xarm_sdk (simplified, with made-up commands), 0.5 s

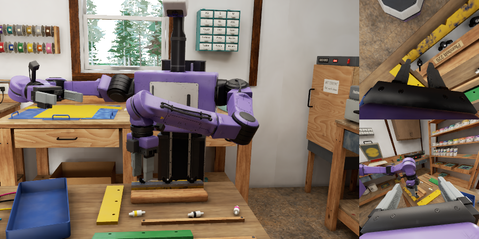R 481 -267 274, 32 95 -7, 95 -31 5, 94. L 501 -20 57, 0 0 -100, 56 83 0, 43. Camera 1383 243 413, -97 -17 -20, -17 98 2
right.set_servo_cartesian([481.5, -267.3, 273.7, 145.3, -85.2, 106.3])
right.set_gripper_position(850)
left.set_servo_cartesian([500.7, -19.9, 56.7, 179.9, 0.0, 145.7])
left.set_gripper_position(391)

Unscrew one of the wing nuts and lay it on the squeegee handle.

right.set_servo_cartesian([481.4, -267.2, 273.7, 145.2, -85.1, 106.4])
left.set_servo_cartesian([500.8, -19.0, 56.9, 179.9, 0.0, 69.1])
